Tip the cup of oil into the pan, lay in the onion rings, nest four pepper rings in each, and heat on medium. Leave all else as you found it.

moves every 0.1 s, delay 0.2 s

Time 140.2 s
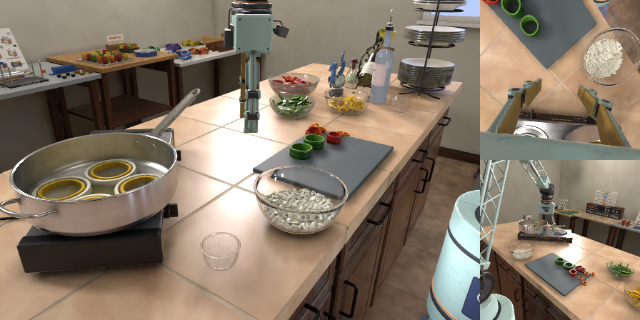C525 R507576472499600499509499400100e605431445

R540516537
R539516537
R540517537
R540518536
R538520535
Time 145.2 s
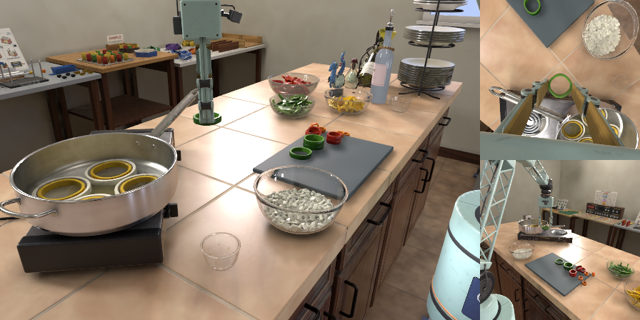C525 R477567461502600501509501400065e586439443

R452497467
R451498467
R451499467
R450502467
R451505467
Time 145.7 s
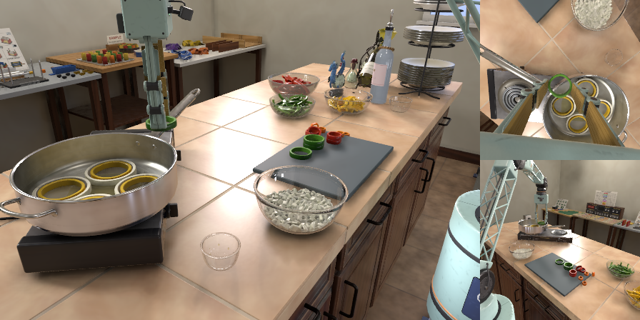C525 R453564445502600501509501400065e568451436

R451509468
R451512468
R453518469
R455524469
R458530471
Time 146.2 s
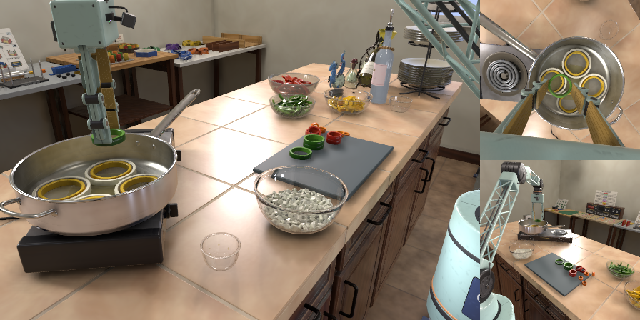C525 R428567428502600501509500400065e547469429

R461533474
R469531480
R479526487
R489517493
R495508497
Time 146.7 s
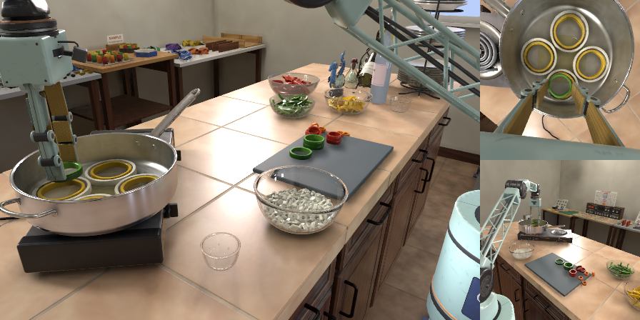C525 R410581416502600501509501400065e527494422

R499503499
hold
hold
R500506500
R501511500
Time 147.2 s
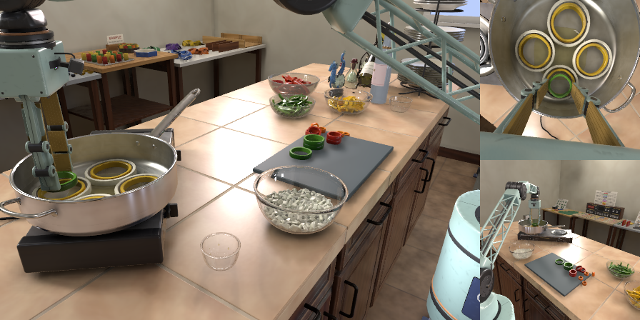C525 R408584415500600500509500400065e526496421

R500514500
R500511500
R500506500
hold
hold
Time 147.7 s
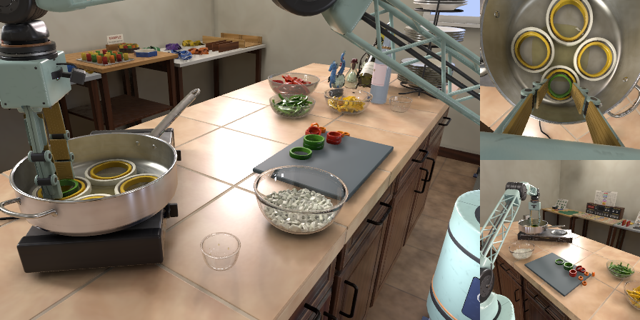C525 R408589415500600500509500400065e526497421

hold
hold
hold
hold
R500501500500500500517
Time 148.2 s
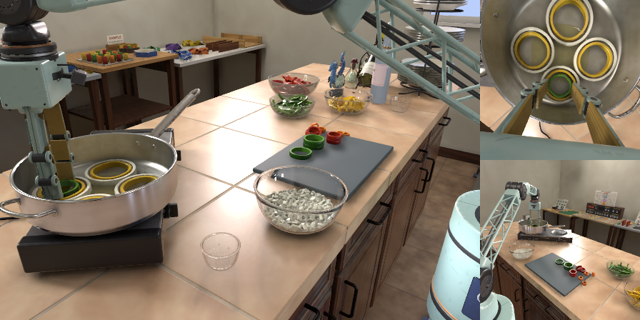C525 R408589415500600500509500400065e526496421

hold
hold
hold
R501495500
R503487502
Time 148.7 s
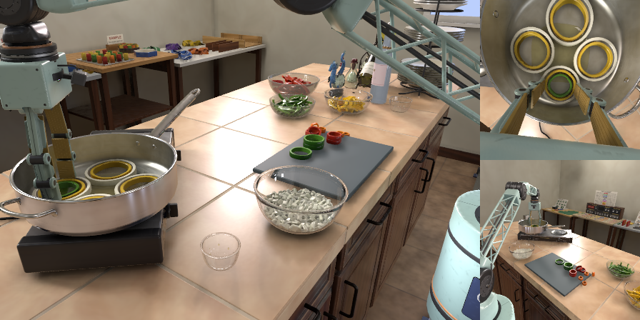C525 R408590415500600500509500400082e526496421

R509477506
R519468513
R529466520
R538469526
R542477529
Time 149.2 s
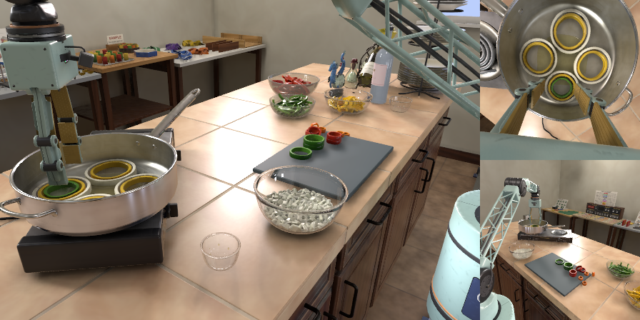C525 R415578419499600500509500400082e534485424

R545482530
R546485531
R547488532
R547490532
R547492532
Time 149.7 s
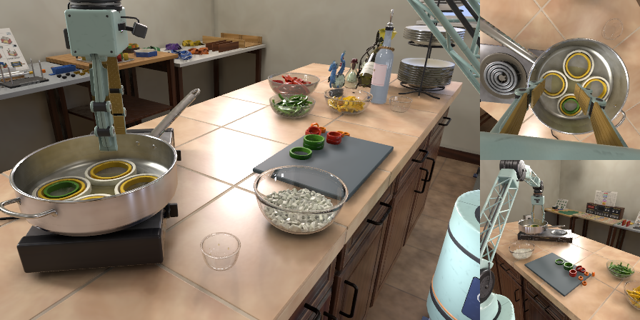C525 R438569435498600499509500400082e555461432

R547493532
R547494532
R546496532
R546498532
R547501532
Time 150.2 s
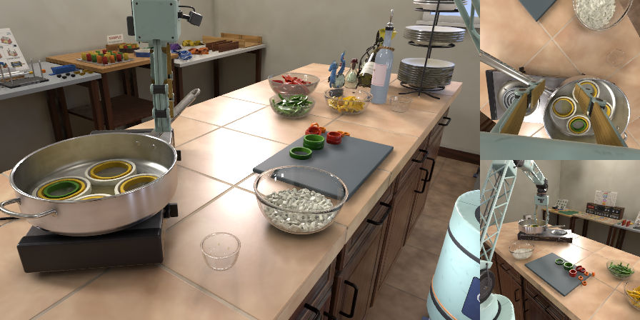C525 R460566449498600499509499400082e572448437

R547503532
R546506532
R546507532
R546510532
R545512532
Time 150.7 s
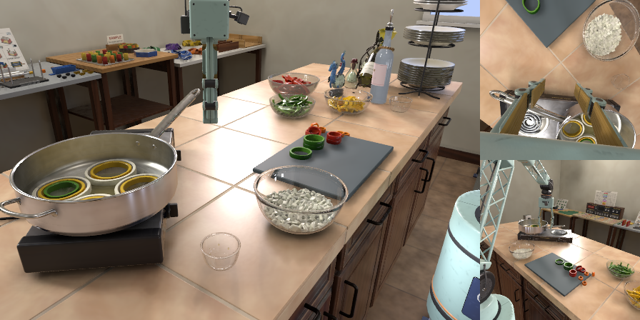C525 R484568465498600499509499400082e590437443

R545515532
R544517531
R544520531
R543521530
R543522530
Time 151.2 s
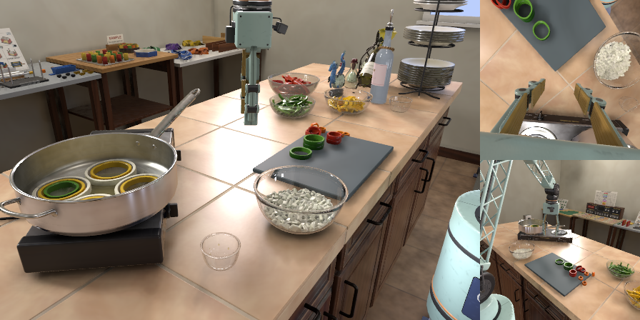C525 R510576483499600499509499400082e606431450

R543522530
R543523530
R542524529
R540525528
R537526527
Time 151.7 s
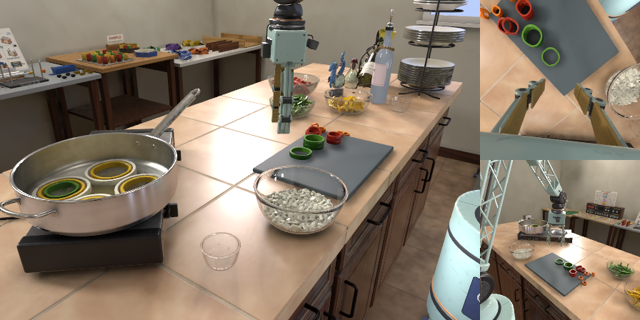C525 R530587496499600499509499400082e613429454

R530525522
R520521515
R510515507
R503507503
hold
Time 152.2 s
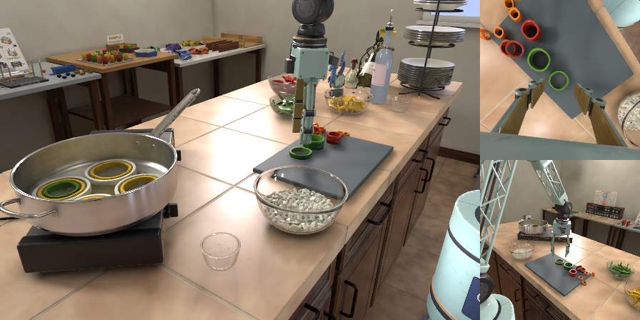C525 R546599507499600499509499400082e615430461

hold
hold
R500506501
R500513501
R499520501
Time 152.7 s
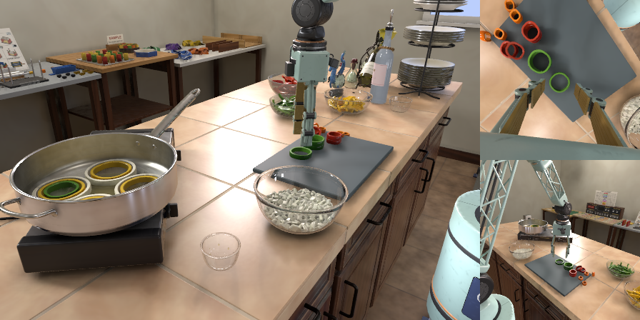C525 R546600507500600500509500400082e614430462

R499521500
R500518500
R500513500
R500506501
hold
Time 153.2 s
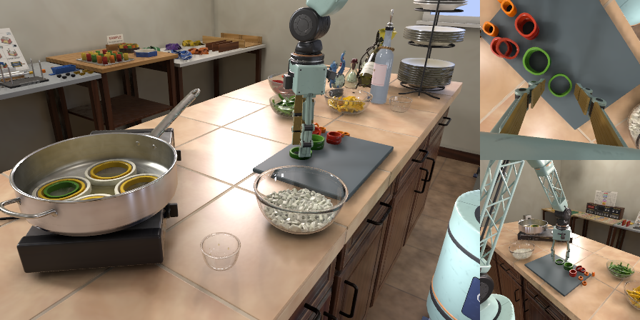C525 R546610508500600500509500400082e608434466

hold
hold
R500500500500500500479
hold
hold
